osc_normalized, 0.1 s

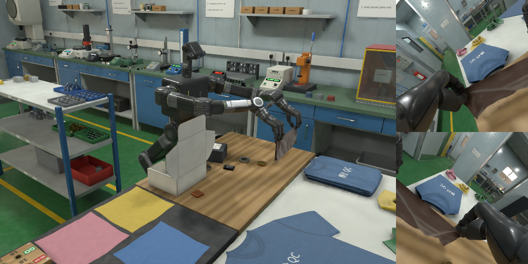R 674 30 972, 23 1 -97, 97 4 23, 0, tips 11 43 125, 20 47 124, 3 55 126, -13 47 122, -28 49 109. L 665 243 974, 22 1 -97, -97 -4 -23, 0, tips 17 -46 121, 21 -58 126, 4 -53 124, -12 -51 121, -27 -53 109. Base. Camera 1434 -1524 1659, -61 70 -36, 75 66 1

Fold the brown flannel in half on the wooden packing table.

[-0.011, -0.003, -0.047, -0.001, -0.028, 0.000, 1.00, 0.000, 0.000, 0.000, 0.000, 0.000, 0.000, 0.000, 0.000, 0.000, 0.000, 0.000, 0.000, 0.000, 0.000, 0.000, -0.011, -0.001, -0.049, 0.001, -0.029, -0.004, 1.00, 0.000, 0.000, 0.000, 0.000, 0.000, 0.000, 0.000, 0.000, 0.000, 0.000, 0.000, 0.000, 0.000, 0.000, 0.000, 0.000, 0.000, 0.000]
